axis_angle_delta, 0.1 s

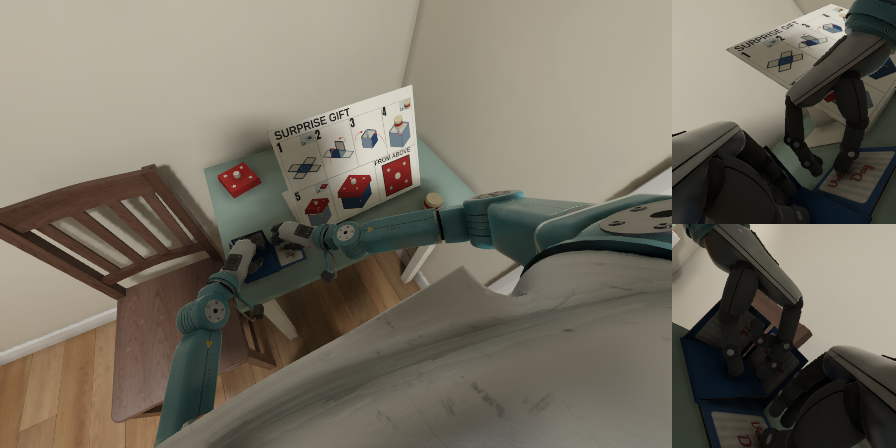R 469 -61 22, 38 33 -86, 66 55 50, 12, tips 15 34 123, 21 61 125, 4 61 125. L 461 2 34, 36 -36 -86, -74 45 -50, 5, tips 15 -32 125, 16 -60 125, 6 -44 74. Base. Camera 109 -33 627, 48 -26 -84, -48 -88 0

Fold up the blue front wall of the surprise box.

right position: -0.1 0.0 -1.1; rotation: -0.95 0.32 -0.05 0.4; gripper: 3.5; thumb: -0.1 -2.3 0.3; index: 0.0 0.0 0.0; middle: 0.0 0.0 0.0
left position: -0.2 0.0 1.7; rotation: -0.52 0.85 0.10 0.1; gripper: 0.7; thumb: -0.1 0.2 0.0; index: 0.0 0.0 0.0; middle: 0.0 0.0 -0.1
base: 0.0 0.0 0.0
